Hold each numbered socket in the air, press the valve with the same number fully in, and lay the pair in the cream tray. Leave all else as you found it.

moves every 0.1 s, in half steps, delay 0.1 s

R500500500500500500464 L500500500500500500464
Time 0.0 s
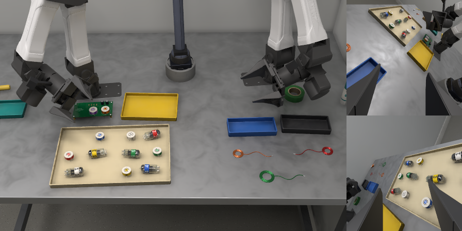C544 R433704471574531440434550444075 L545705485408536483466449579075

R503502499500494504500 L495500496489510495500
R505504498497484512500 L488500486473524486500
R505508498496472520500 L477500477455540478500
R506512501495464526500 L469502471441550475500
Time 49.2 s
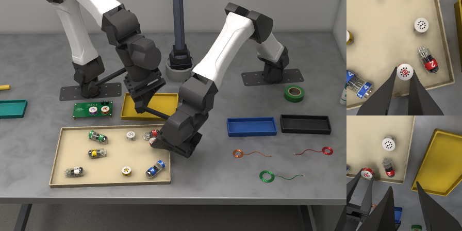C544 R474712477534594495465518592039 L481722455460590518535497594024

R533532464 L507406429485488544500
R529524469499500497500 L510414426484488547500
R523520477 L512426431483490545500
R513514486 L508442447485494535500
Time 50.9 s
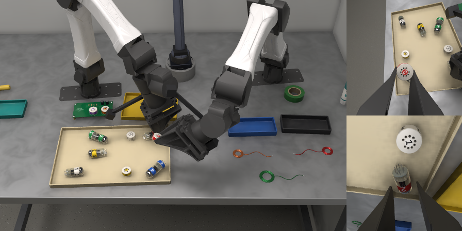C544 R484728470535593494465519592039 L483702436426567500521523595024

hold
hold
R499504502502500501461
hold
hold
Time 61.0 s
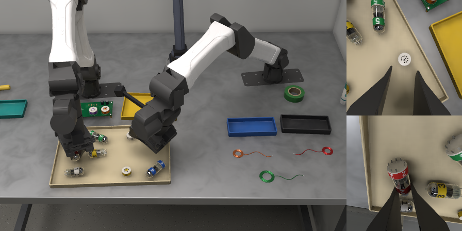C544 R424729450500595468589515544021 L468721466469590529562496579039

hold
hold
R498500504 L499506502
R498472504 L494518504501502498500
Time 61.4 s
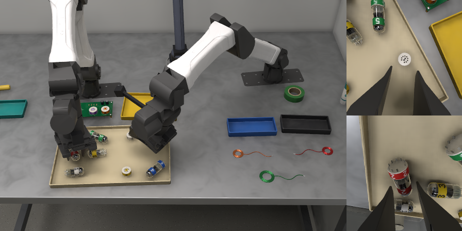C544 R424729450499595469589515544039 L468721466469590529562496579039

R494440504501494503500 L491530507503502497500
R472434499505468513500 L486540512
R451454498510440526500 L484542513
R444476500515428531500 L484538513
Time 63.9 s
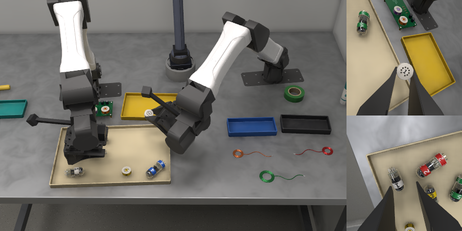C544 R428719439488599505490494599039 L480709472444559559553471580024

R524504484512478503500 L527468503521486518500
R513502490508488501500 L515482500
L506490501505496504500
hold
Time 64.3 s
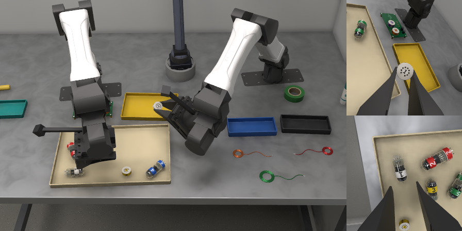C544 R432720437486599509481488597039 L483706473437549560551467580024

hold
R498516499501498498500
R496532500502498496500
R495546507
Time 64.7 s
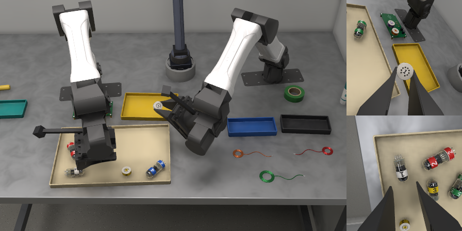C544 R431722437487599509480489597039 L483706473437549560551467580024

R492550508
R491542507503500499500
R492530503
R495516502
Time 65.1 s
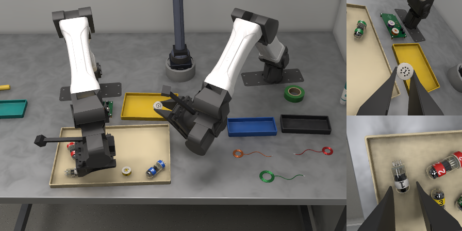C544 R430730438488599510480488597039 L484706473437549560551467580024

hold
hold
R504504502
R505502498
R503500497500500500500
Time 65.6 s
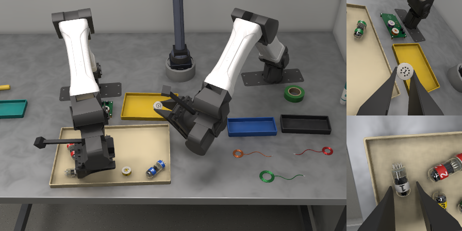C544 R430730438488599510480488597039 L484706473437549560551467580024

hold
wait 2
R500500500500500500461
hold
hold
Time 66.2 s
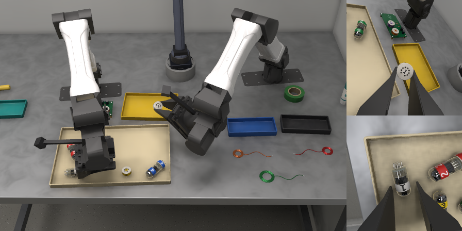C544 R430730438488599510480488597024 L484706473437549560551467580024

R503500499
R503482499 L501492498
R502448501 L500490496
R508424521491516505500
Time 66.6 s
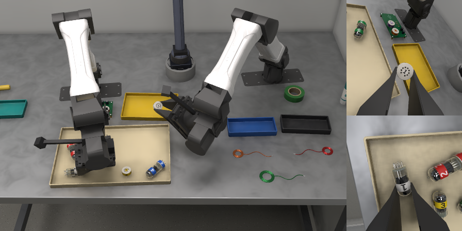C544 R430728438488599511480487597021 L484706473437549560550467580024

R519422561479544513500 L499490497
R525432587469564517500
R519442591458574517500 L500492496
R516444579451576512500
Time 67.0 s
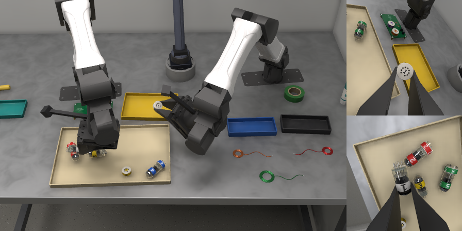C544 R434714450481598500511502599021 L483705473437549560551467580024

R518442564445574507500
R525440548441570501500
R533442540439568495500
R545446532438564488500
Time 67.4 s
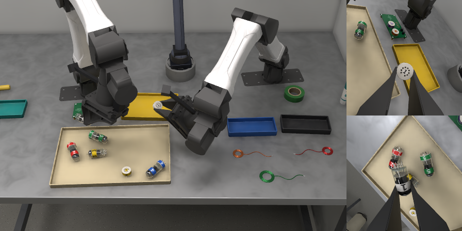C544 R439702462472593475556537574021 L483705473437549560551467580024

R557452525435558483500
R576452515434548480500
R599448508434534476500
R621448509439516476500
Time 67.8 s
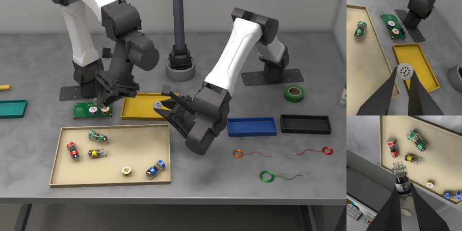C544 R452693466469580448581551528021 L483705473437549560551467580024

R630452513447502477500
R629466514456492481500
R623482512464488482500
R603500508471490485500
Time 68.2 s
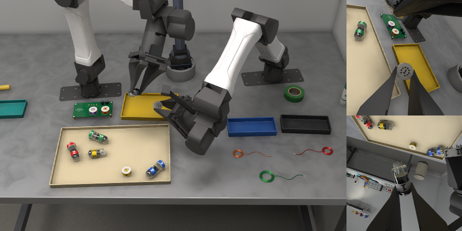C544 R477685469480562424590543511021 L483705473437549560551467580024

R572516499481492489500
R541522491490496493500
R519518491
R509512493498498499500
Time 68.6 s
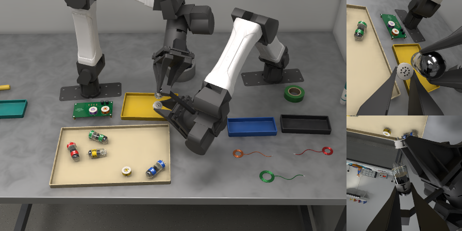C544 R489688468487554417592538510021 L483705473437549560551467580024

R503508497
hold
hold
hold
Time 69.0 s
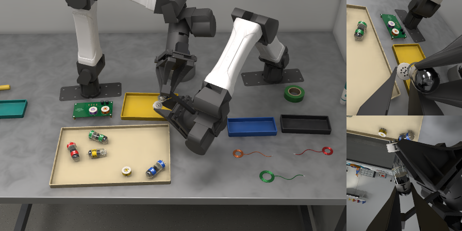C544 R490689468488554417592537511021 L483705473437549560551467580024

R498512504496504500500
R498520510494508499500
R496520509494508499500
R497512507496502498500
R496516509503500499500 L500484496500498504500
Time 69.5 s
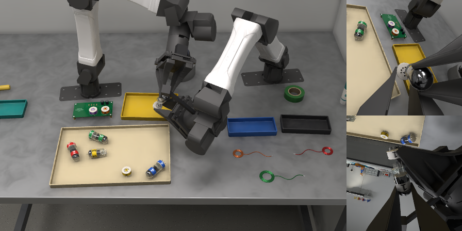C544 R490691469485551415593537506021 L483705473437549560551467580024

R495520511507498503500 L499478493499496506500
L499478493499496506500
R500516509
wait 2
R502506490504502500500 L499488497500498504500
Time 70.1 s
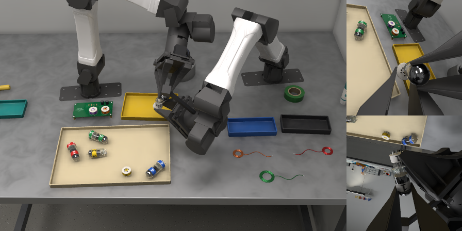C544 R489692470485551415593537506021 L484705473437549560550467580024

R505498474502504496500 L497496501500500500500
R510498478 L497496501
L501496498
R504502500503500499500
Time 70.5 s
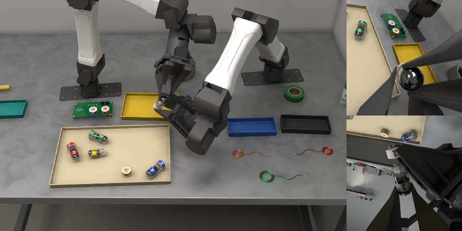C544 R489692466484550415593537504021 L483706473437549560550466580024

hold
hold
R501506507501498498500
R500510511501496498500
R495510511
